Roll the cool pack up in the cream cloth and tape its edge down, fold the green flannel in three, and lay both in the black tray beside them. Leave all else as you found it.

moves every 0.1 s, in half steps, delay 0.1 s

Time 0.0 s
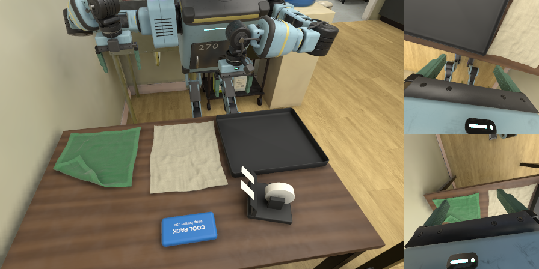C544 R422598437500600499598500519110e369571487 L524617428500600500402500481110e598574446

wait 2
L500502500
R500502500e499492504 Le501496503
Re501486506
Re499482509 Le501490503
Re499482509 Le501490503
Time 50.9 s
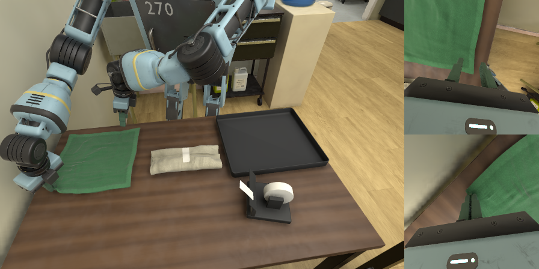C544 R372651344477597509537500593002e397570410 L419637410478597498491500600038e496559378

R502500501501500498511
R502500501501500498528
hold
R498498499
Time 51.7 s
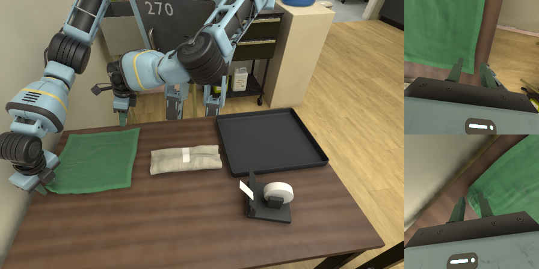C544 R372647343478597509537500593030e395569410 L419637410478597498491500600038e496559378

R496480519500494500500
R499488540500490500500
R500494553500490500500
R499492560500488500500
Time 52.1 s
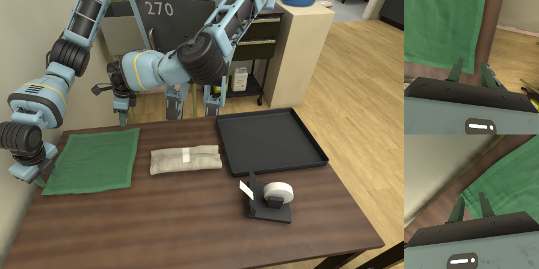C544 R371643350477597507531500595033e387579422 L419637410478597498491500600038e496559378

R501494576501484498500 L498500499
R502494592501482498500
R500494598500480500500
R502494596499480497504
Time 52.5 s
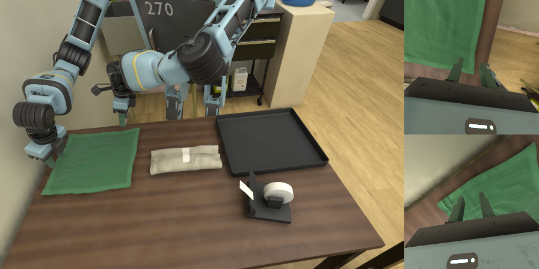C544 R372641369476597504517500598033e377588443 L419637410478597498491500600038e496559378

R502494596499482497500
R502492596501482498500
R500494598501480498500
R502494596501480498500
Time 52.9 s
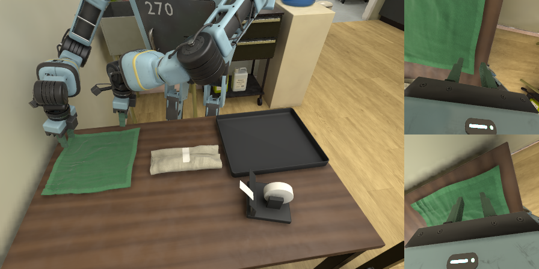C544 R373640390477597500502500600037e368588465 L419637410478597498491500600038e496559378

R500494598500480500500
R503494577500484500500
R501496537
R500500507
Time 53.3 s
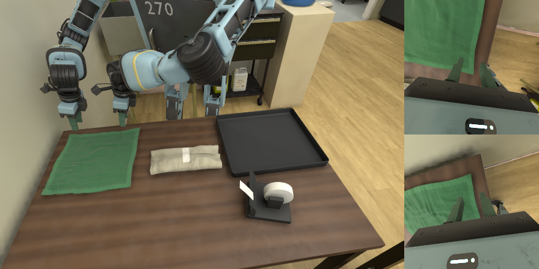C544 R374638406477597497491500600037e362583480 L419637410478597498491500600038e496559378

hold
hold
R496528495500498500500 L497528508500498500500
R495556489500496500500 L496556512500496500500
